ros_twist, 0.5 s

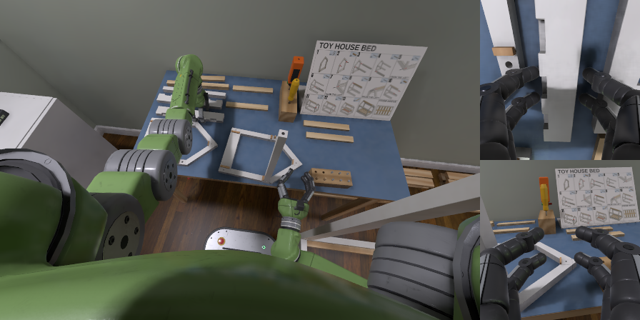R 358 -156 117, 99 -11 1, -11 -99 -1, 36, tips 18 -26 146, 18 26 146, -18 26 146, -18 -26 147. L 656 263 19, -1 1 -100, 100 -1 -1, 50, tips 18 34 146, 18 -32 146, -18 -34 146, -18 34 147. Base. Camera 94 8 736, 43 6 -90, 13 -99 0

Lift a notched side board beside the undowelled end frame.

right_twist: {linear: {x: 0.000, y: 0.000, z: 0.000}, angular: {x: 0.00, y: 0.00, z: 0.00}}
right_gripper: {position: 0.036}
right_thumb: {thumb_x: 0.000, thumb_y: 0.000, thumb_z: 0.000}
right_index: {index_x: 0.000, index_y: 0.000, index_z: 0.000}
right_middle: {middle_x: 0.000, middle_y: 0.000, middle_z: 0.000}
right_ring: {ring_x: 0.000, ring_y: 0.000, ring_z: 0.000}
left_twist: {linear: {x: 0.000, y: 0.000, z: 0.000}, angular: {x: 0.00, y: 0.00, z: 0.00}}
left_gripper: {position: 0.040}
left_thumb: {thumb_x: 0.000, thumb_y: -0.016, thumb_z: -0.003}
left_index: {index_x: 0.000, index_y: 0.023, index_z: -0.005}
left_middle: {middle_x: 0.000, middle_y: 0.020, middle_z: -0.004}
left_ring: {ring_x: 0.000, ring_y: -0.022, ring_z: -0.005}
cmd_vel: {linear: {x: 0.000, y: 0.000}, angular: {z: 0.000}}
